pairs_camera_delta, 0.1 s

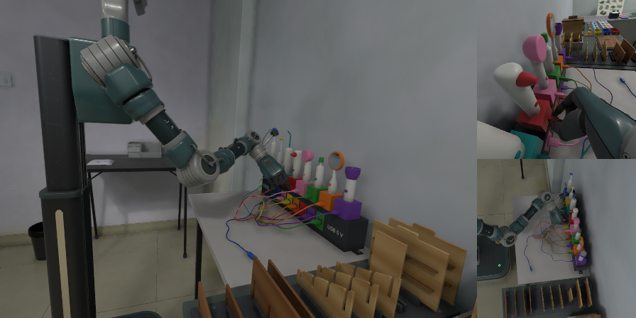R 188 99 901, 53 75 40, 26 31 -91, 0, tips 14 38 123, 16 58 126, 7 45 63, -11 43 56, -22 41 51. Base. Camera 355, 6 -98 -17

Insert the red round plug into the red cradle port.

position x=+8 y=-1 z=+8 rotation rx=+0.2 ry=+1.3 rz=-0.4 thumb thumb_x=+4 thumb_y=+26 thumb_z=-12 index index_x=+6 index_y=-30 index_z=-15 middle middle_x=+0 middle_y=+0 middle_z=+0 ring ring_x=+0 ring_y=+0 ring_z=+0 little little_x=+0 little_y=+0 little_z=+0
